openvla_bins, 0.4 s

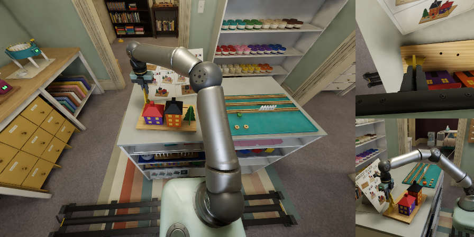R -187 -159 701, 0 62 78, 100 4 -4, 5. Base. Head -2 51. Camera 590, 0 -62 -78

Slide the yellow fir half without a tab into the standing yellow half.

127 142 145 128 128 128 0 128 128 128 128 128
